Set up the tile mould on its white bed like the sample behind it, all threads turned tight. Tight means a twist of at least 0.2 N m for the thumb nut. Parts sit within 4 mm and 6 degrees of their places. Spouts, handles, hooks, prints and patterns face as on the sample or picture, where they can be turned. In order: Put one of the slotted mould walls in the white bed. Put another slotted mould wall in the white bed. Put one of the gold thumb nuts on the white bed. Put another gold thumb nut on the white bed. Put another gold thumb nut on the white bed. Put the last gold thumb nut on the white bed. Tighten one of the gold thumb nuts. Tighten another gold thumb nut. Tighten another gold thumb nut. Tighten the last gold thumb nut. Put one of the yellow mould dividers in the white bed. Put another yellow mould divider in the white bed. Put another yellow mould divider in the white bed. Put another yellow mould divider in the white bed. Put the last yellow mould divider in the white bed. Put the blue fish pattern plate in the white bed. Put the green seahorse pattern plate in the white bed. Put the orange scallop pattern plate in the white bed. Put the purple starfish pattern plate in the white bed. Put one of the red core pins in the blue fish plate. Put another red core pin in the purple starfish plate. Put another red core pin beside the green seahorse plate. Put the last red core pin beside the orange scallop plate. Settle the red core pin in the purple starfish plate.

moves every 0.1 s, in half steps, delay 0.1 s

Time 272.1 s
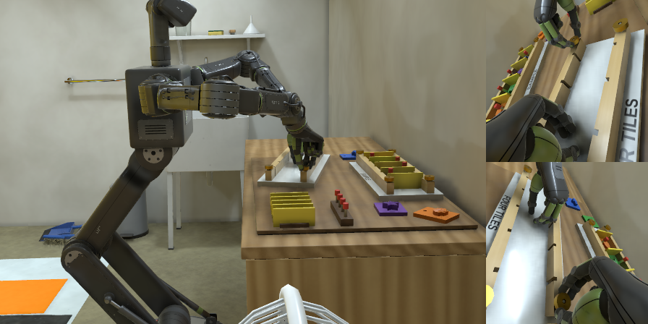C512 R547589666500600501566499575017t514531624i523563625m506562624r490540562l479540555e488529586 L548597721501600501451499587016t515469625i524438625m506438625r490460566l479461559e507517804

Rr500500497l500500498
Rt505534485i497482494m500485493l500500498
R502500500500504500500t505532486i497483494r500501497l500501498
R500500500498524500500m501486494l500501498 Lt504495499
R500500500498544500500t505531487i498484494m501487494r500501498
R500500500500554500500t506529488r500501498l500501498e507494505
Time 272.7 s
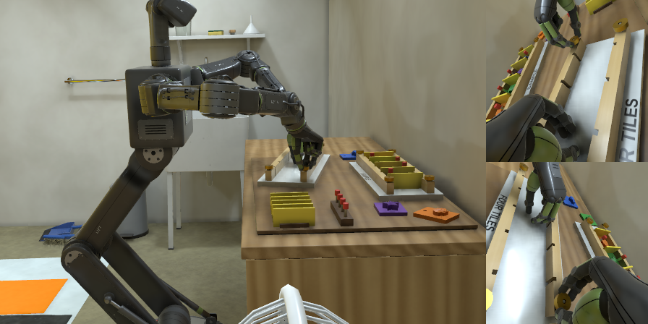C512 R547589666500600500574500567017t513531624i523563625m505562625r490541558l478541552e489529586 L548598721501600501451499587016t515469625i524438625m506438625r490460566l479461559e507517804

R502500500500552500500t507528489i498486495
R502500500500534500500r499501499 Lt503496500
Rt509527490m500486494r499502499 Lt503496500
Rt510527490
hold
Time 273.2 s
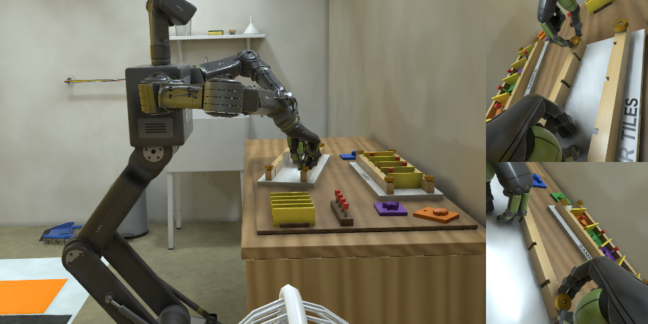C512 R547589666500600500590499543017t510531624i523562625m506563625r490542556l478542551e490529587 L548598721501600501451499587016t515468624i524438625m506438625r490460566l479461559e508516804

Lt503496500
Rt511527490i498488496
R502500498500506502500t511526490m498487494
R500500498500524502500 Lt503497499
R500500500500544500500
R502500500500556500500t510527490i498486495m500486494e531498528
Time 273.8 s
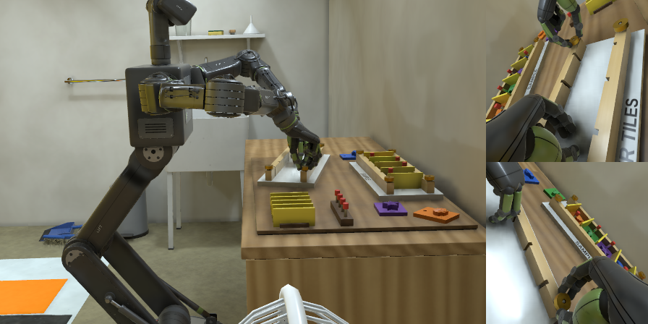C512 R547589666500600500595500532017t512530624i524563625m505563625r490543556l478542551e491529588 L548598721501600501451499587016t515469624i524438625m506438625r490460566l479461559e508516804

R500500500500554500500t511528489
R500498500500534500500 Lt503496500
hold
Rt513528489m498484493
R502500500500502500500
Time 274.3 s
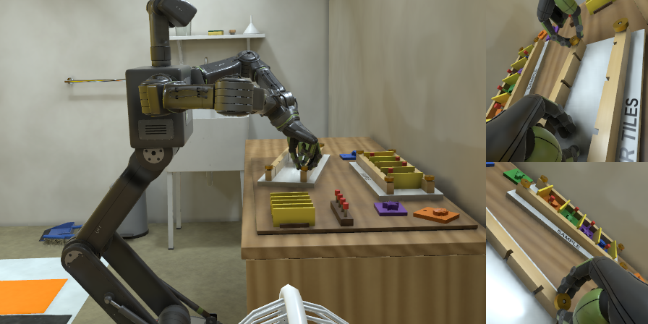C512 R547589666500600501600500502018t511530624i525562625m507564625r490543556l478542551e497529593 L548598721501600501451499587016t515469624i524438625m506438625r490460566l479461559e507517804

R502500498
Rt504526490i497489495m500485493
R501500496500500500500t503520493i498491497m501488495
R499500496500492500500t501507498i499497499m500496498
R499500496500482500500t500499500i501501500m499501500
R499500496500476500500t500497500i500503500m499503500
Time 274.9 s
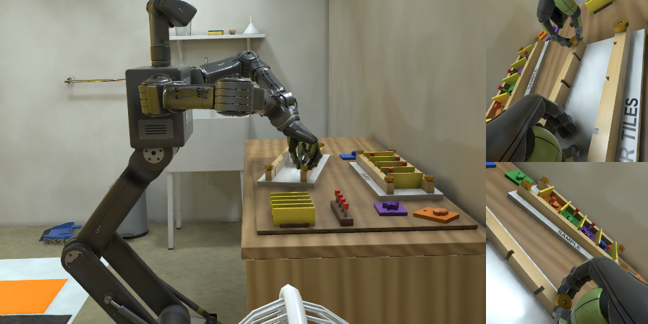C512 R547589666500600501600500505017t519531624i524561625m506564625r490543556l478542551e496529592 L548598721501600501451500587016t515469624i524438625m506438625r490460566l479461559e507517804

R499500496500472500500t500495500i500504500m499505500
R500500498500448502500t498493500i499506500m501506500r500498504l500498504
R500500498500426502500t497495500i499506500m501503500r500499504l500499503e465490471 Lt503496500
R502498498500430500500r500498507l501498506
R503498497502448498500t498500501i500501501r500500504l501499502
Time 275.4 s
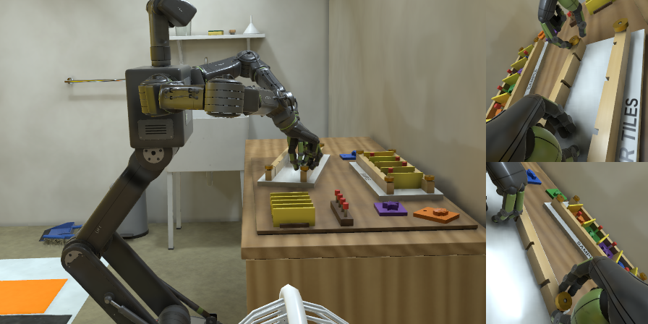C512 R546589666499600500590500545031t518524624i524569625m505571625r490542559l478541553e490528587 L548598721501600501451499587016t515469624i524438625m506438625r490460566l479461559e507517804

R504500499502470500500r500500504l500500502 Lt503496500
R504500501t499500500i500499500r500500502l500500502
Rr500500502 Lt503495500
Rr500500502
Rt499506500i500495500m501494500r500499502l501499502
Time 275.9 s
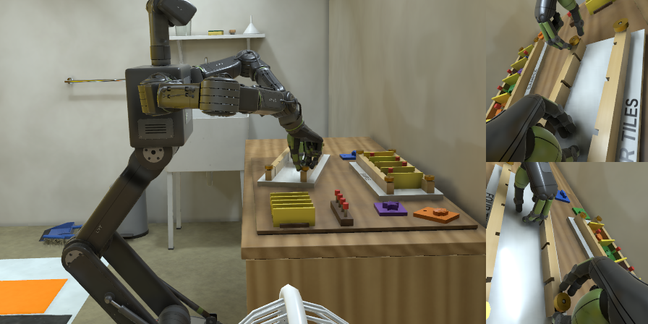C512 R547589666500600501576499565031t516524624i524569625m506570625r490541565l478540558e489528586 L548597721501600501451499587016t515469625i524438625m506438625r490460566l479461559e507516804

Rt500503500i500497500m501497500
Rt500510498i499495499m500495498r500499500l501500500
Rt500504500i500496500m500495500r500500501l500500501
Rt500500501i500496500
Rt501509498i500496499m500496499r500500499l501500500
Rt503524491i498490496m499490495r500500497l501500498
Rt504532486i498487495m499486493
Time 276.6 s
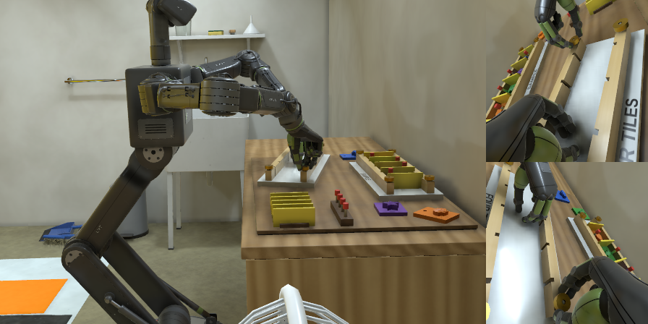C512 R547589666500600501576499565020t515529624i524564625m506564626r490540566l479539559e489528586 L548597721501600501451499587016t515469625i524438625m506438625r490460566l479461559e507516804

Rt503530487i498487495m499486493r500500497l501500497 Lt503496499
Rt503532487i498484495m500484493r500500497
Rt503532486i497483494l501500497
Rm500483493r500500497
Rm499484493l500500498
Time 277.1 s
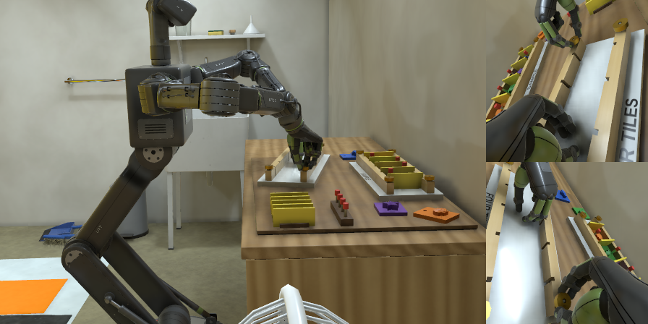C512 R547589665500600501576499565017t516531624i524563625m506564625r490540562l479539555e488528586 L548598721501600501451499587016t515469624i524438625m506438625r490460566l479461559e507516804

R500498502500504500500t503531486i498484494r500501497l500500498
R500498500500524500500
R502500500500546500500t503530487i498485495m500485493r500501497l500501498 Lt504496500
R502500502500558500500
R502498502500560500500t506528488i496486495r500501498
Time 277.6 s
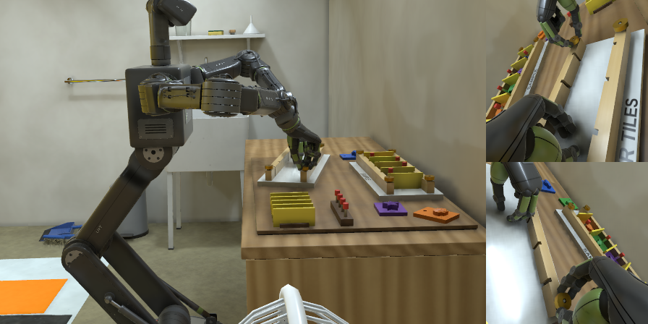C512 R547589666500600501589500547016t512532623i525562625m506563625r490541558l479540552e489528586 L548598721501600501451499587016t515469624i524438625m506438625r490460566l479461559e507516804

R504498499500560500500t509529488l500501499e530496526
R503500497500560500500
R502498500500560500500t514527489i497487495m499485493r499501499l500501500
R500498500500556502500i497488496m499486494l500501500
R500498500500536502500t516526490r499501499
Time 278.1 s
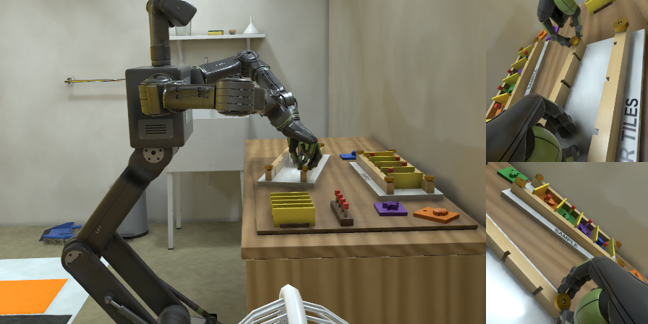C512 R547589665500600501599500488014t507533623i525562625m506562624r490542556l478541551e499529595 L548597721501600501451499587016t515469625i524438625m506438625r490460566l479461559e507517804

Rt517525490i496487495m500490495 Lt503496500
Rt518524491m500490496
Rt519524491m500491496
hold
Rt520524491
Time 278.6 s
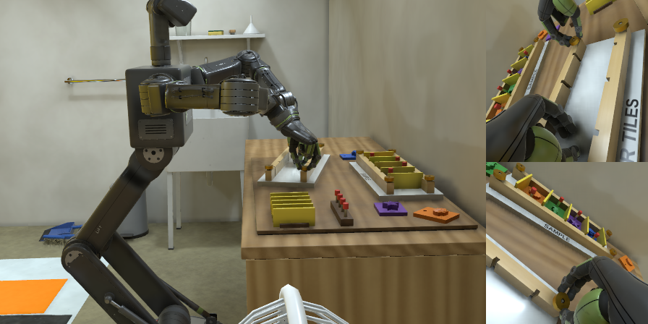C512 R547589665500600500598500483014t509533623i524564625m506560624r489543556l478542551e500529596 L548597721501600501451499587017t515470625i524438625m506438625r490460566l479461559e507517804

R500498510500500500500t513518494i498489496m499496498
Rt503506499i500496499m499500500
Rt498499500i501501500m500503501 Lt504494499
Rt498497500i500503500m501505501
R500500508t500495500i500505500m501506501
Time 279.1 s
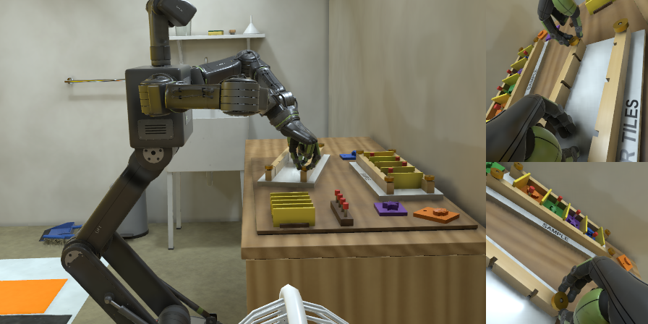C512 R547589665501600500598499482016t508531623i524565625m506560623r489543556l478542551e500529596 L548597721501600502451499587017t514470625i524438625m506438625r490460566l479461559e507517804

Rt505492500i500507500m501509501r500500503l501499504 Lt504495499
Rt508493501i500503500m500509501r500499504l500499503
Rt506496501m500508501r501498507l501498506
Rt503499501m500502501r500499504l500499503
R500502498t501501500i500499500m500499500r500501504l500500503
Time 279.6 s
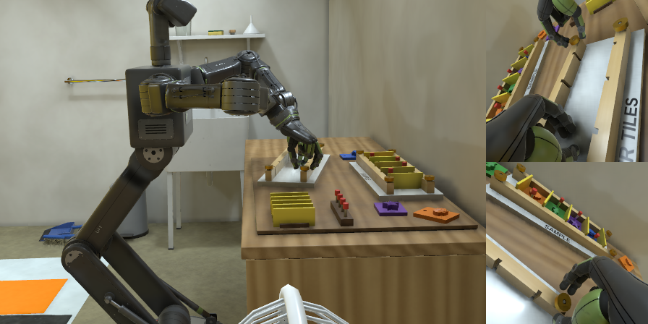C512 R547589666500600500598500482034t515523624i524570625m507572625r490541562l478539556e501529597 L548598721501600501451499587016t515468624i524438625m506438625r490460566l479461559e507517804

R499502496r500500502l500500502
Rr500500502
Rm500499500
Rr500499501l501500501 Lt503497500
Rr500499501
R502490498500498500500t500504500i500495500m500495500r500499501 L496516501
R502474498500496500500 L496500501
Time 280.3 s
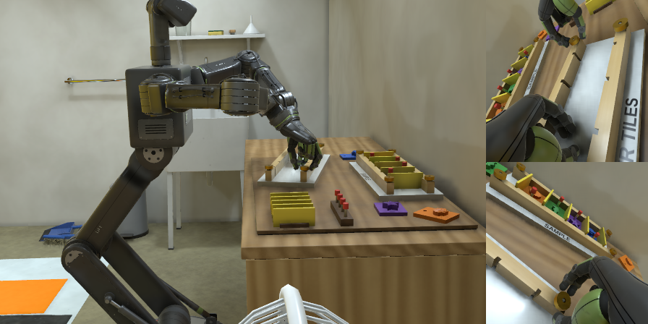C512 R546589665500600500598500482031t515524624i524570625m506570625r490541565l479539559e500529597 L548598721501600501451499587016t515469624i524438625m506438625r490460566l479461559e507517804

R497466486500488502500t500504500i500495500m500495500e479478480 L498480500
R489468468500474500500t500504500i500497500m500496500e453482457 L498458500
R481478453500466500500t500499500i500499500m500499500e433492441 L496442499500498498500t498502500
R480488449500464500500t501508498i499496499m500496499r500500499 L494438499
R485492452500464500500t500502500i500499500m500499500r500500501 L496428501500494500500t497503500
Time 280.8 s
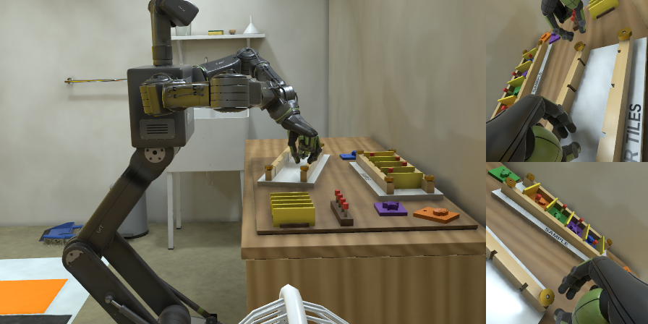C512 R545583659499600500600501500020t515529624i524564625m506563625r490540566l479539559e491526588 L548591721501600501450499587013t518466624i524438625m506438625r490460566l479461559e505513806

R486498456500464500500t500507499i499497499m500496499r500500499 L497414507500486500500
R487500460500464500500t501512496i499494498m499494497r500500497l500500497 L496404517500482500500e467452516
R487500460500464500500t500498501i500501501m500501501r500500501l500500501 L492402530500480500500e458454522
R487498460500462500500i501503501 L487418552500478500500e449470536
R487498460500462500500r500500502l500500502 L481448578500476500500e438492553
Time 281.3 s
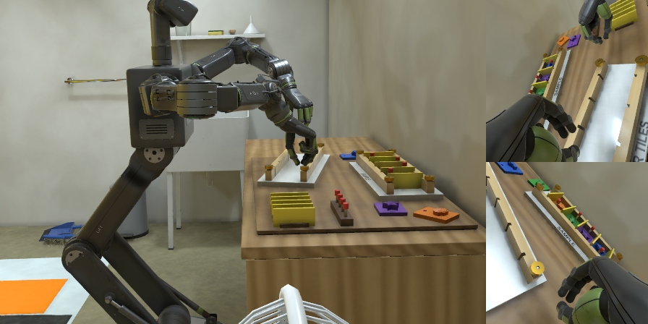C512 R542582647500600500594500533004t516539622i523559624m506558623r490540564l479539558e473528577 L547567725501600501439500580016t515469624i524438625m506438625r490460566l479461559e497503810

R487496462500464500500m500502500 L478474595500474500500e430510563
R490498463500464500500 L478490603500474502500e426526564
R490498463498464500500 L477498606500474502500e423536560
R487498462498464500500 L476500604500474500500e420544555
R487498462500462500500 L476500604500474500500
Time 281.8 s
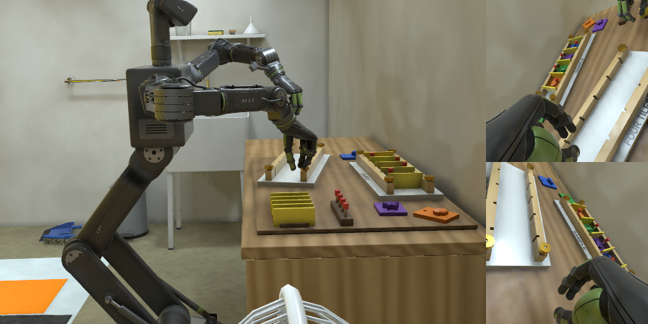C512 R539582636500600501578500563017t515531625i524563625m506563625r490540566l478539560e462529573 L542560750501600501422500563016t515469624i524438625m506438625r490460566l479461559e478506827

R487500462500462500500 L476500604500474502500
R487498462500462498500 L476498604502472502500
R489498459500464500500 L478498603502472500500
R488498458498464500500 L478500603502474500500
R487500460498462500500 L479500605502476500500
